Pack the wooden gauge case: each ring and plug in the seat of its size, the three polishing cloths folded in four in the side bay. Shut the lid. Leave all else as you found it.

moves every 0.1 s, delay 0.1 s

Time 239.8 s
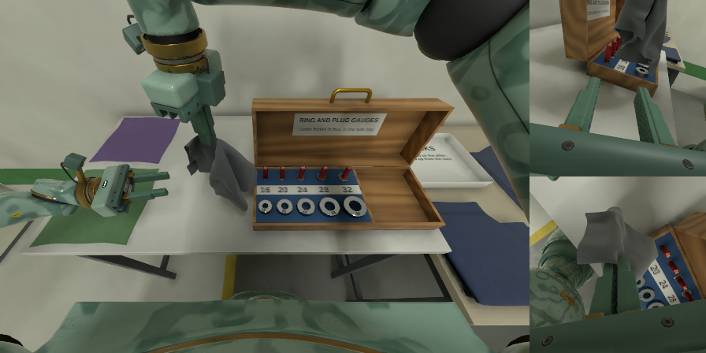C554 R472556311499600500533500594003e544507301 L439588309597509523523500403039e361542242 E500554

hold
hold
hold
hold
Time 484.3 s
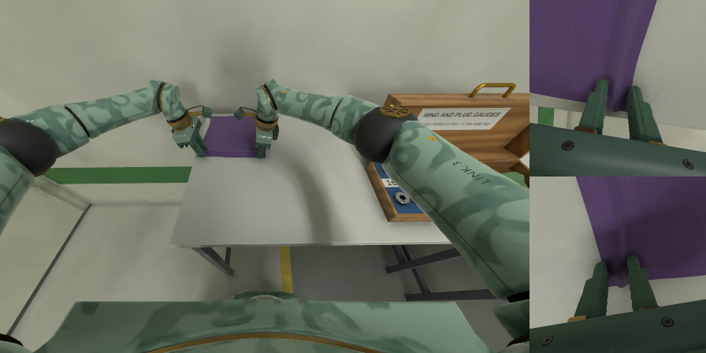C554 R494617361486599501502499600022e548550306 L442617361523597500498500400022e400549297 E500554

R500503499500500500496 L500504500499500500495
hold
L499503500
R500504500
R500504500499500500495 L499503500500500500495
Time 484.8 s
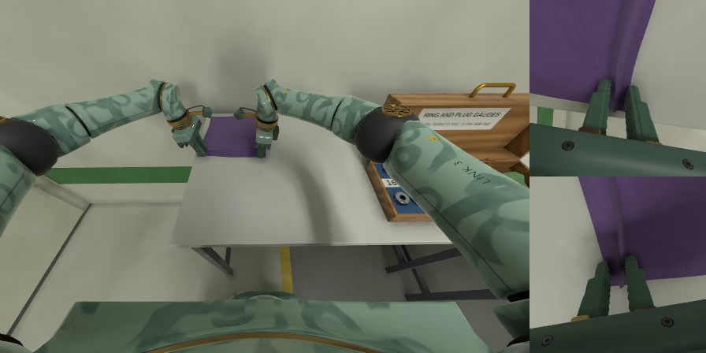C554 R494617360486599501502499600018e549550307 L442617361523597499498500400018e400549298 E500554

hold
R500503499 L500504499
hold
R500503500500500500497 L500503500500500500496
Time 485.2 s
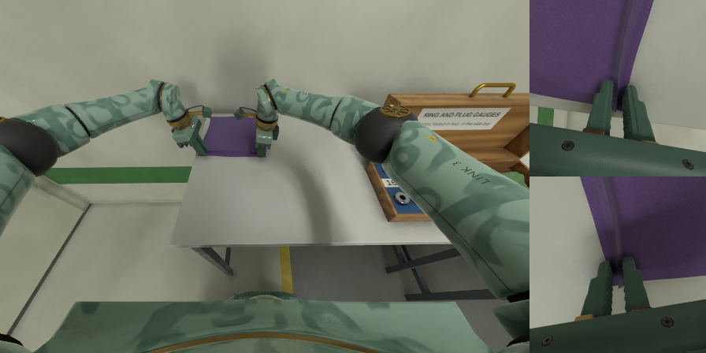C554 R494617360486599501502500600013e548550306 L442617361523597500498500400013e400549297 E500554

R500504500500500500497
R500504500500500500497
hold
R500503499 L500504499499500500497
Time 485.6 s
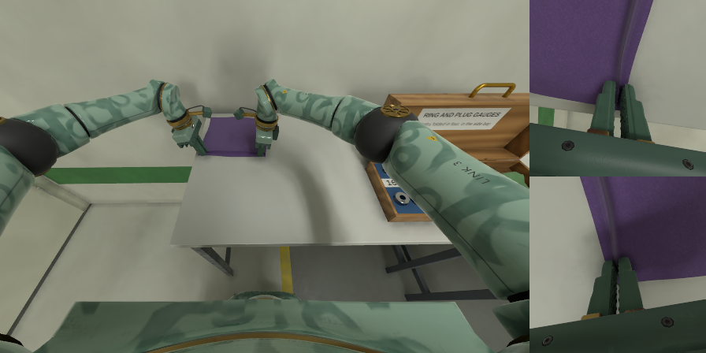C554 R494617361486599501502499600005e548550307 L442617361523597500498500400008e400549297 E500554

hold
L500504499500500501504
R500504499
R500504499499500500497 L499503500499500500497
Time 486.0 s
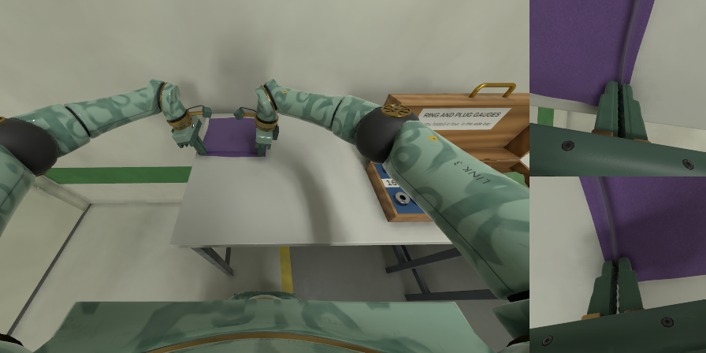C554 R494617361486599501502499600005e549550306 L442617361522597500498501400004e400549297 E500554

hold
hold
R500503499 L500504499500500500504
hold
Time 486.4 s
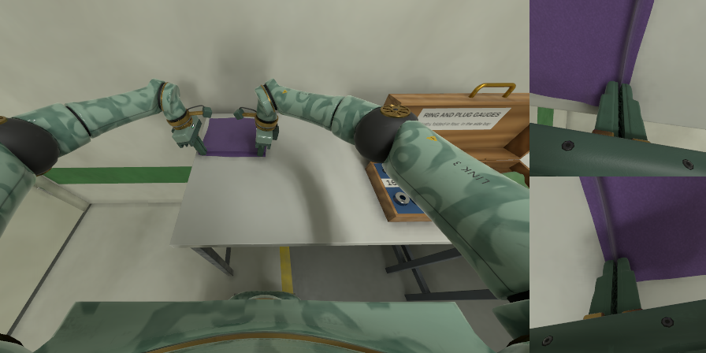C554 R494617361486599501502500600003e548550306 L442617361523597499497500400003e400549298 E500554

R500504499500500500504 L500503499
hold
hold
R500503499
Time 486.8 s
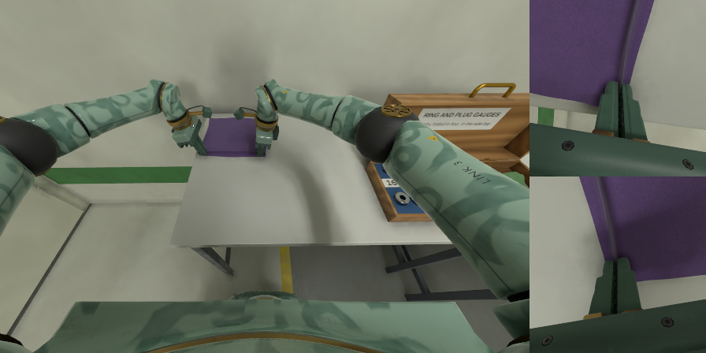C554 R494617360486599501502499600003e549550306 L442617361523597500497500400003e400549297 E500554

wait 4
R500497500 L500497500
R500489500 L500489500
R499479499 L500479499
R500471497 L501472497
R500467496 L501467496
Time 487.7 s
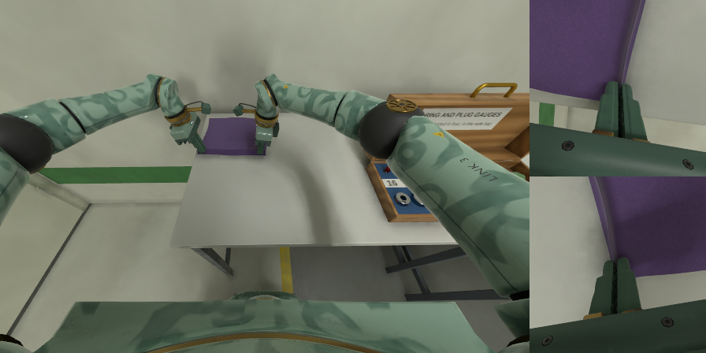C554 R494611360486599501502499600003e551545307 L442611361523597499498500400003e399545297 E500554

R500467496 L500466495
R500467495 L499467495
R500465495 L500466495
R500466493499500500500 L500466495
